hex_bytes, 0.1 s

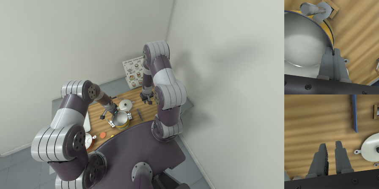R 34 727 389, 0 100 -1, -91 0 -42, 18. L -230 778 297, 0 100 0, -79 0 61, 4. Base. Camera 887, 0 85 53, 100 0 0

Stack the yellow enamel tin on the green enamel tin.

800800800800800800CDD8017FF8117F7804803FFF800800800
